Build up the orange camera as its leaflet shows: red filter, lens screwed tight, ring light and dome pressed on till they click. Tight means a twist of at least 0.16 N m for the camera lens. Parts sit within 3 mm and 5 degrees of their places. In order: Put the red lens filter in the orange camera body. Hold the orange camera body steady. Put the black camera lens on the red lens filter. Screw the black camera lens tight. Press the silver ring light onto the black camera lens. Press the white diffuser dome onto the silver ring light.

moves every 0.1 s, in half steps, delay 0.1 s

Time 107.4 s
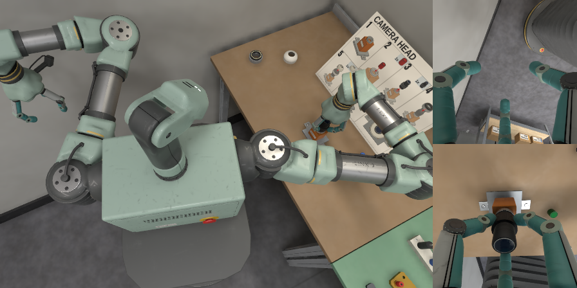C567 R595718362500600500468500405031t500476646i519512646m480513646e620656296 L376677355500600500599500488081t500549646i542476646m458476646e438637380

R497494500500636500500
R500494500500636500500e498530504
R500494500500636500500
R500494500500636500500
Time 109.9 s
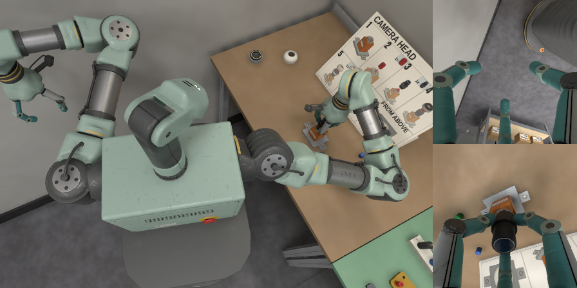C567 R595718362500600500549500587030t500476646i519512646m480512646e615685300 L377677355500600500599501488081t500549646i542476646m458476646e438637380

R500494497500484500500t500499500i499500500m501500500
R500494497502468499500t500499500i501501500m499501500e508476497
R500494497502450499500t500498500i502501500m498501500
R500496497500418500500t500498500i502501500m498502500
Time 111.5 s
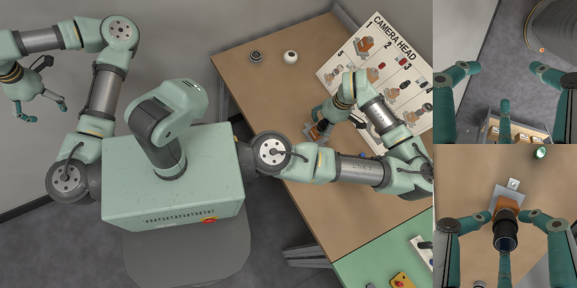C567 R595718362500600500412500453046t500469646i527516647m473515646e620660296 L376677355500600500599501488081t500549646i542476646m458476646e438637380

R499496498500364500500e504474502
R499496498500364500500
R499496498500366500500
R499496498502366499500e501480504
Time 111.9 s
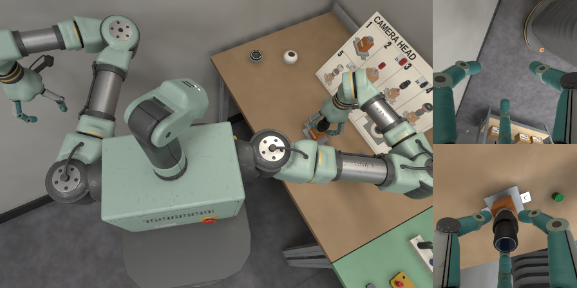C567 R595718362500600500475500403046t500469646i527516647m473515646e620655297 L377677355500600500599500488081t500549646i542476646m458476646e438637380

R498496497502364499500
R498498497502364499500
R499498496500364500500e501480504
R498498497500364500500
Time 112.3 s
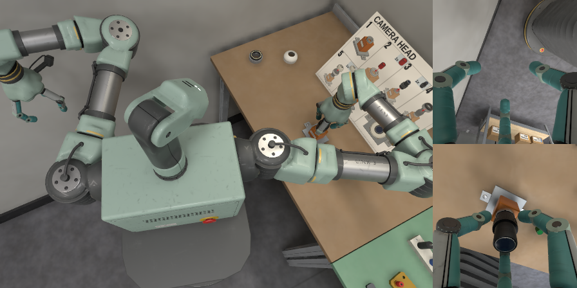C567 R595718362500600500555500417046t500469646i527515647m473515646e621651297 L376677355500600500599501488081t500549646i542476646m458476646e438637380

R499496498500364500500
R499496498500364500500e501482507
R499496498500364500500
R499496498502364499500
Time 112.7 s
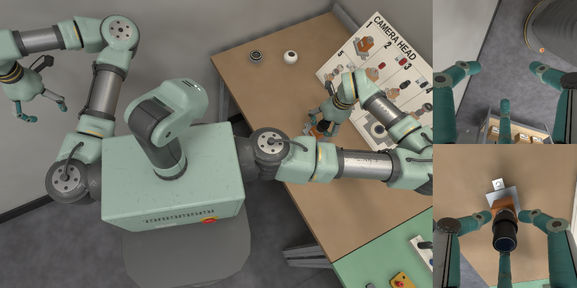C567 R595718362500600500599500485046t500469646i527515647m473515646e621648297 L376677355500600500599500488081t500549646i542476646m458476646e438637380

R500498497502364499500e500484503
R499498496500366500500
R499498498500372500500
R499496498500410500500
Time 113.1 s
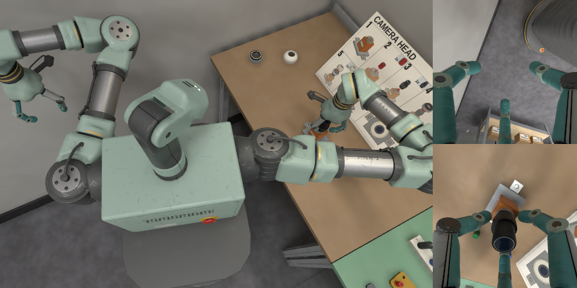C567 R595718362500600500578500563046t500469646i527515647m473515646e620644298 L376677355500600500599501488081t500549646i542476646m458476646e438637380

hold
hold
hold
hold
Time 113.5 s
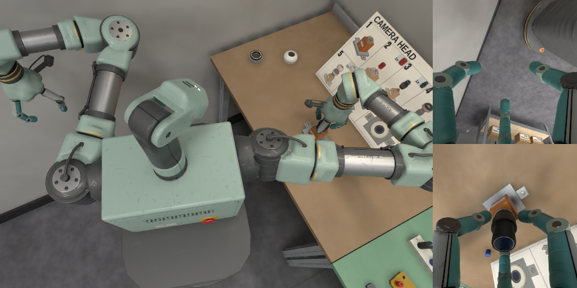C567 R595718362500600500564500577046t500469646i527515647m473515646e620643298 L376677355500600500599501488081t500549646i542476646m458476646e438637380

R498498497500506500500t500504500i496498500m504498500
R498498497500512500500
R498498497500518500500t500504500i496498500m504498500
R499498498500524500500t500504500i496498500m504498500e501510504
R499498498500536500500t500504500i496498500m504498500
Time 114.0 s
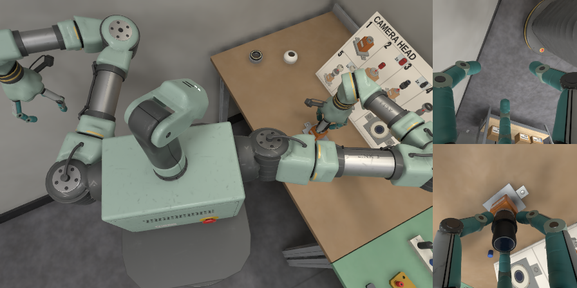C567 R595718362500600500570500572038t500473646i523513647m477513646e620644298 L376677355500600500599501488081t500549646i542476646m458476646e438637380

R499496498500552500500t500499500i496498500m500499500
R498496497500582500500t500501500i499499500m501499500e502514499
R498498497500610500500t500514495i484491492m516490492
R498498497500628500500t500524489i472485482m528483482e502522499
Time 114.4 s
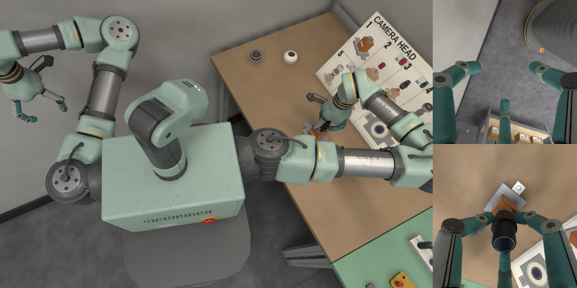C567 R595718362500600500591500541035t500474647i522512647m478513647e620646297 L376677355500600500599500488081t500549646i542476646m458476646e438637380

R498496497500636500500t500524488i471484481m529482481
R499496498500636500500t500526486i468482478m531480478e501520502
R499496498500636500500t500528484i465481474m534478474
R499496498500636500500t500531482i462479470m537476470e502524503
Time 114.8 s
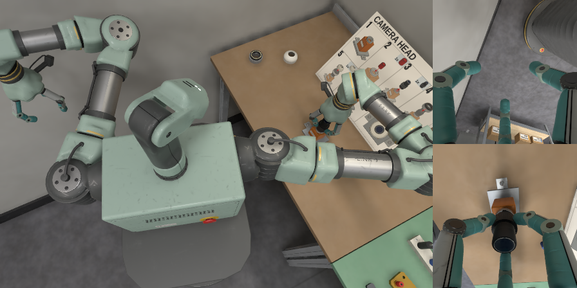C567 R595718362499600500592501461031t500476646i520511646m480513646e621649297 L377677355500600500599501488081t500549646i542476646m458476646e438637380

R499494498499636498500
R499494498500636500500e500524503
R499494498500636500500
R499494498502636499500e500526500 Le503504500
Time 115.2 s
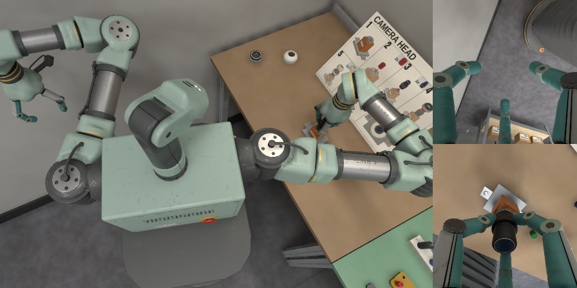C567 R595718362500600500533500406031t500477645i520511646m480513646e621653296 L377677355500600500599500488081t500549646i542476646m458476646e438637380

R497494500500636500500
R497494500500636500500
R499494498500636500500e498524507
R499494498500636500500
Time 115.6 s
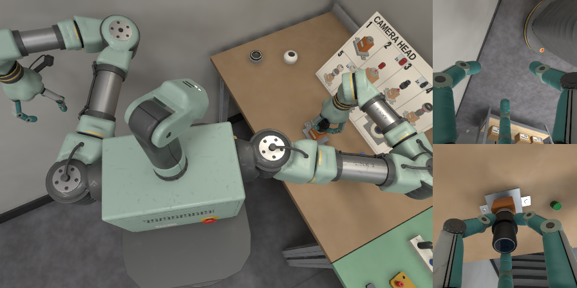C567 R595718362500600500452500412031t500477645i520511646m480514646e620657296 L377676355499600500599501488081t500549646i542476646m458476646e438637380

R497494500500636500500
R499494498500636500500e498526504
R499494498500636500500
R500494500500636500500i462480470m536475470e497534505
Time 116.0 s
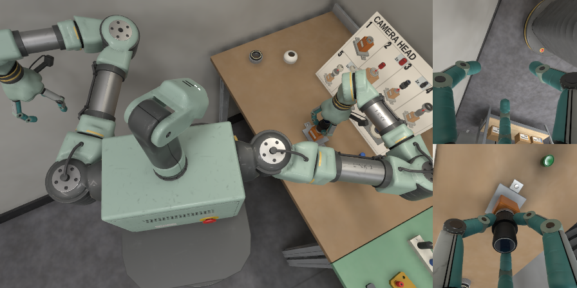C567 R595718362500600500403500477031t500477645i520511646m481514646e620662296 L376677355500600500599500488081t500549646i542476646m458476646e438637380

R500494500500632500500
R500494500500610500500
R500494500502586499500
R500494500502568499500e498518504
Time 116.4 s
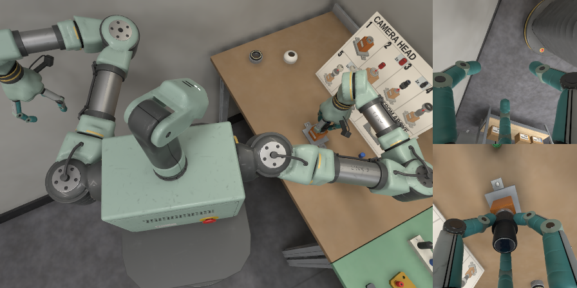C567 R595718362500600500413500550031t500477645i520511646m481513646e619666296 L376677355500600500599501488081t500549646i542476646m458476646e438637380

R500494500502562499500
R500494500500562500500
R500494500500562500500
R500494500500562500500
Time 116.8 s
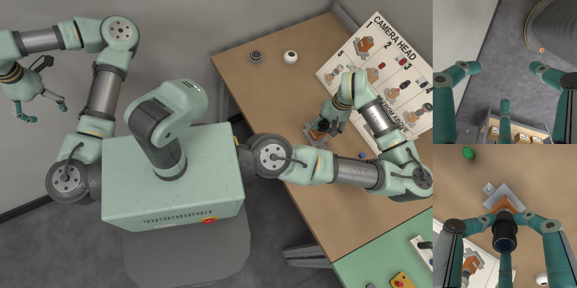C567 R595718362500600500439500579031t500477645i520511646m481513646e619669297 L376677355500600500599500488081t500549646i542476646m458476646e438637380

R500494500502560499500e497518505
R499494498502560499500i462480471m535474470
R499494498502560499500
R500494497500560500500
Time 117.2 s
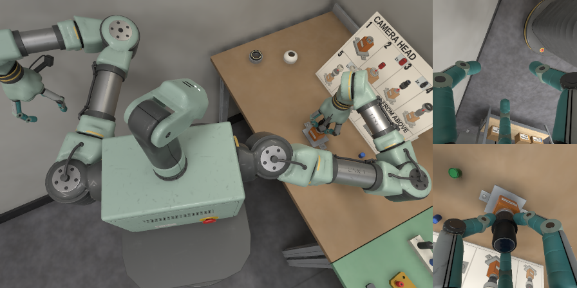C567 R595718362500600500473500596031t500476646i520511646m480513646e618672297 L376677355500600500599501488081t500549646i542476646m458476646e438637380

R502494499500562500500
R500494497500562500500e497518505
R499494498500560500500
R499494498500548500500i461482471
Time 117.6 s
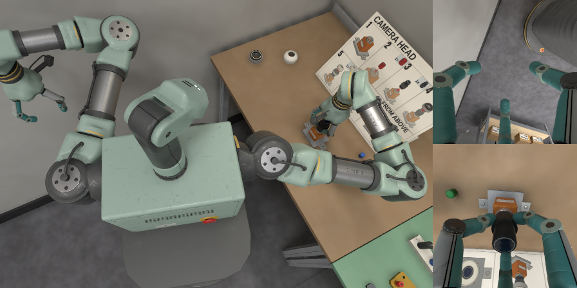C567 R595719362500600500510500600031t500476646i521510646m482514646e618675298 L376677355500600500599500488081t500549646i542476646m458476646e438637380

R498496497500488500500
hold
Ri460483471m533473471
R500496497
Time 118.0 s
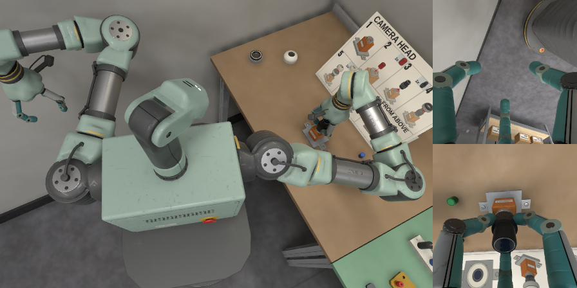C567 R595719362500600500510500600030t500476646i519512646m479512646e618674297 L376677355500600500599500488081t500549646i542476646m458476646e438637380

Ri464480472m537475470
R500496497500504500500
R500496497500518500500
R500496497500528500500
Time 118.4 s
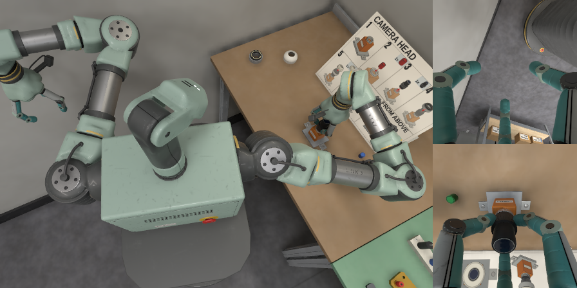C567 R595719362500600500511500599030t500476646i519512646m479512646e618675298 L376677355500600500599500488081t500549646i542476646m458476646e438637380

R500496497500524500500
hold
hold
hold
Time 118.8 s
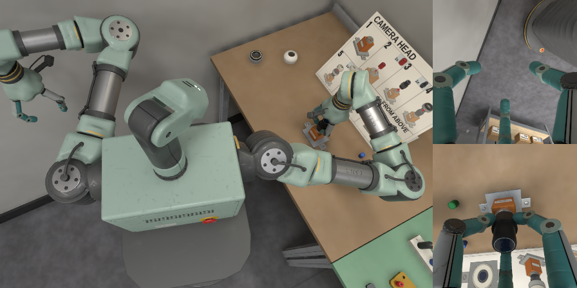C567 R595719362500600499522501598030t500476646i521510646m481514646e618675298 L377677355500600500599501488081t500549646i542476646m458476646e438637380

R499496496502494499500t500521490i472487484m525482484
R499496496502486499500t500505498i493497497m506495497
R499494496502480499500t500499500i501500500m499500500
R499494498500478500500t500498500i502500500m498501500
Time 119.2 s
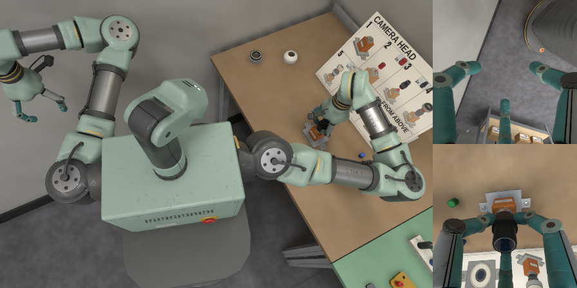C567 R595718362500600500515500599034t500475646i522512646m480514646e618675297 L376677355500600500599500488081t500549646i542476646m458476646e438637380

R499490498500472500500t500497500i502500500m498502500e502494506
R499484498500466500500t500495500i505502500m496503500
R498466497502462499500t500486500i513508499m488506500
R498450497500460500500t500481501i517511500m483508500
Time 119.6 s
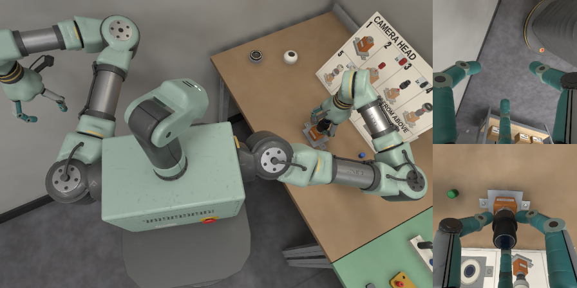C567 R595716362500600500496500600048t500468646i528515646m474517646e618673297 L377677355499600500599501488081t500549646i542476646m458476646e438637380

R498430497500460500500i513509500m485506500
R497420500500460500500t500493500
R488424514500466500500
R478436533500472500500
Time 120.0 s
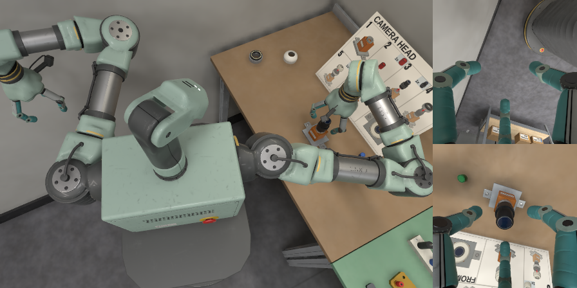C567 R595704363500600501472499596077t500453647i541523646m460523646e620665300 L376677355500600500599501488081t500549646i542476646m458476646e438637380

R466456557499478498500
R457472575499482498500
R448490589500486500500
R441500597
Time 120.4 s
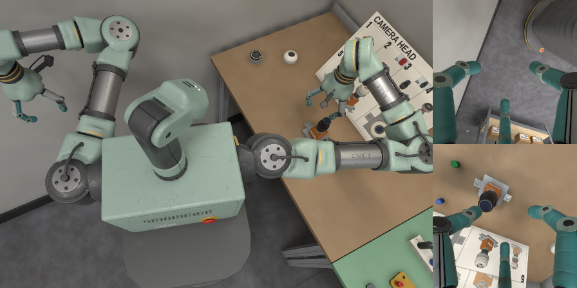C567 R588698375500600500461500592078t500453646i541523646m460523646e621657316 L376677355500600500599501488081t500549646i542476646m458476646e438637380

R438512602501496502500
R436520606
R436528609e462440619
R435532612502502499500e454446620
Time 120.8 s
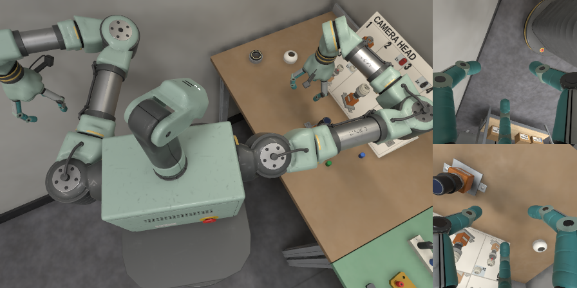C567 R577702394500600499459501591078t500453646i541523646m460523646e617647337 L376677355499600500599501488081t500549646i542476646m458476646e438637380

R435534612503504500500e446462619
R437538611503506500500e438478618
R436540609503508500500
R437542611503508500500
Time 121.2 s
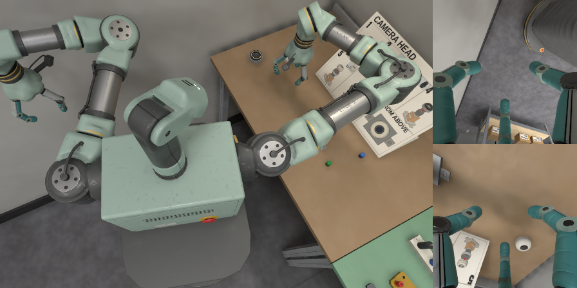C567 R566709415500600499462501592078t500453646i541523646m460523646e606641358 L376677355499600500599501488081t500549646i542476646m458476646e438637380

R436542609503510500500
R437544608503510500500
R440542605503510500500
R442542601503508500500
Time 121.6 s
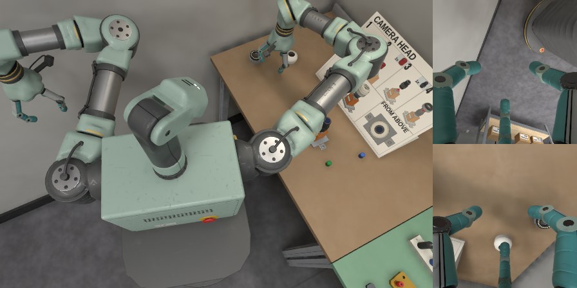C567 R555717434501600499467501594078t500453646i541523646m459523646e591644376 L376677355500600500599501488081t500549646i542476646m458476646e438637380

R446538593503508500500
R452534584503508500500
R460526569
R468520553503504500500
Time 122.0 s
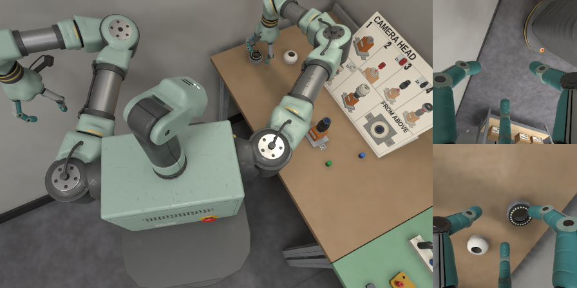C567 R546723450500600500471500596078t500453646i541523646m460523646e575649387 L376677355500600500599501488081t500549646i542476646m458476646e438637380

R481510530
R491504512500502500500
hold
hold
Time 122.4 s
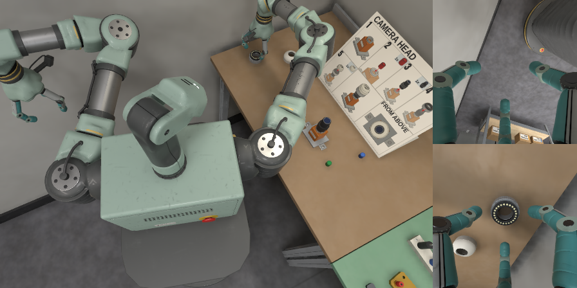C567 R544725455500600500473500596078t500453646i541523646m459523646e570651390 L376677355500600500599501488081t500549646i542476646m458476646e438637380

hold
R498518497t500504500i496498500m504498500
R496538495t500505500
R496554495t500505500i496498500m504498500
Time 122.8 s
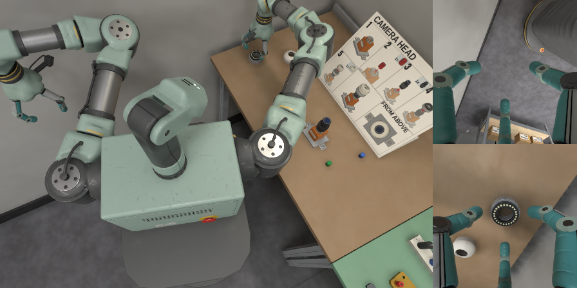C567 R543728455500600500473500596072t500456646i538522646m462522646e569653391 L376677355500600500599501488081t500549646i542476646m458476646e438637380

R498550497t500505500i496498500m504498500
R498538497t500505500i496498500m504498500
R498522497t500505500i496498500m504497500
Rt500505500i496497500m504497500
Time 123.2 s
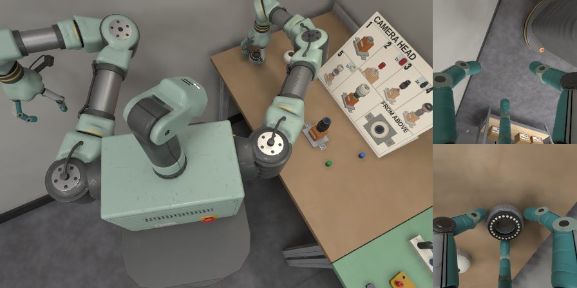C567 R543736455500600500473500596062t500462647i534520647m466520647e568658391 L377677355500600500599500488081t500549646i542476646m458476646e438637380

Rt500505500i496497500m504497500
Rt500505500i496497500m504498500
Rt500502500i496498500m504498500
Ri499500500m502499500
Rt500514496i483491494m517490494
Rt500527489i468482484m532481484
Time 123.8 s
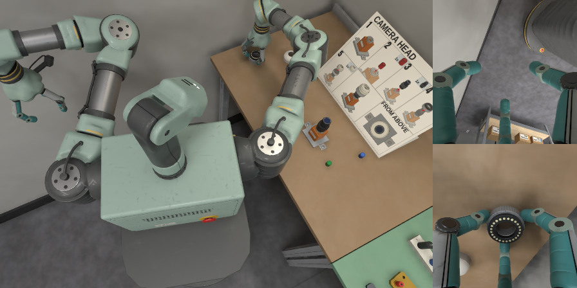C567 R543737455500600500473500596053t500466647i531517647m469518647e568658391 L376677355500600500599501488081t500549646i542476646m458476646e438637380

Rt500534482i460477473m541476473
R499486496t500533483i461477474
R501474494
R511456481502496499500t500531484i462476475
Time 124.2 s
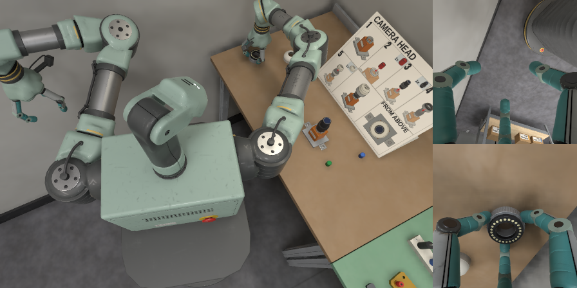C567 R543736455500600500473500596049t500469646i528517646m471517646e569657391 L377677355500600500599500488081t500549646i542476646m458476646e438637380

R523442464500490500500
R537434443500486500500e564450465 Le500506500
R547434430500484500500
R553438415500484500500
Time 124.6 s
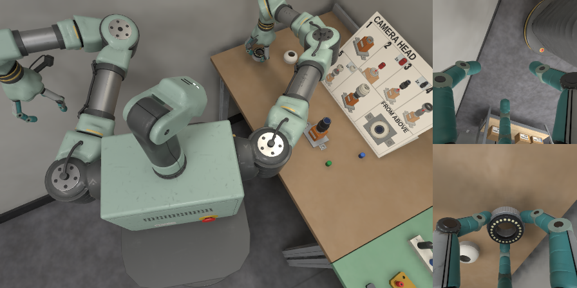C567 R548727448500600501467500594049t500469646i528517646m471517646e580649385 L377677355500600500599500488081t500549646i542476646m458476646e438637380

R557440404500484500500
R560444395499484498500
R559448390497486500500
R559452385497490500500
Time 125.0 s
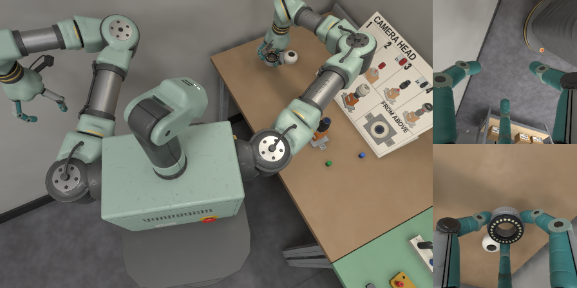C567 R557718434500600501459499591049t500469646i528517646m471517646e593644374 L377677355500600500599501488081t500549646i542476646m458476646e438637380

R558456383498492501500
R557458381
R556462380499496498500
R556464380
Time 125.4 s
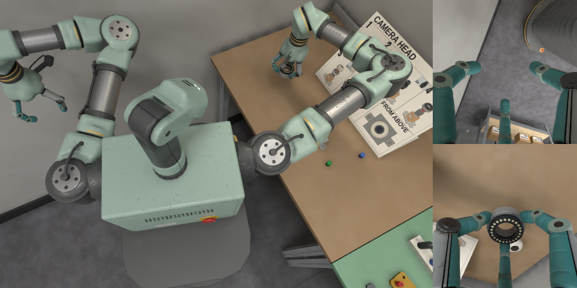C567 R569710411500600501453499588049t500470646i528517646m471517646e611644350 L377677355500600500599500488081t500549646i542476646m458476646e438637380

R556464380
R557466381
R557468384
R556472387
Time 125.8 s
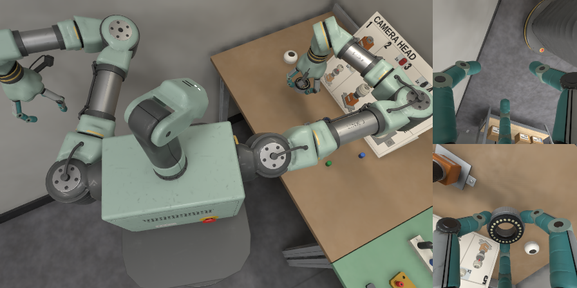C567 R579704390500600501453499588049t500470646i528517646m471517646e619652329 L376677355500600500599500488081t500549646i542476646m458476646e438637380

R556474393
R553476400e506552404
R551478409497502500500e502536409
R545482424e500516419
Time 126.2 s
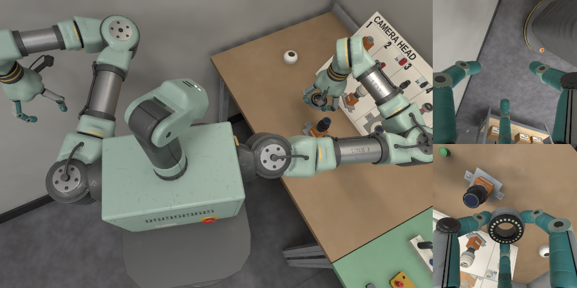C567 R589700372500600501453499588049t500470646i528517646m471517646e621661309 L377677355500600500599500488081t500549646i542476646m458476646e438637380

R536486439i462475475m541477473e498498436
R522490463e499492460
R509492483
hold
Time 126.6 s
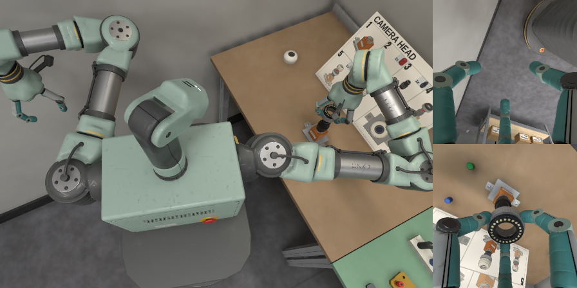C567 R595698362500600501453500588049t500469646i529517646m471517646e620661300 L376677355500600500599501488081t500549646i542476646m458476646e438638381

hold
hold
R499518496
R499538493502500499500
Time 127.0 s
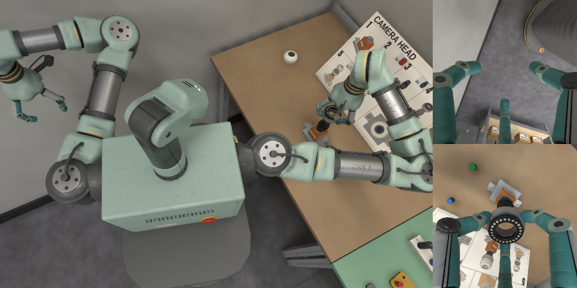C567 R595698362500600500453500588049t500469646i529517646m471517646e620661300 L376677355500600500599500488081t500549646i542476646m458476646e438637380

R498544494
R499536496
R498530497
R499534498
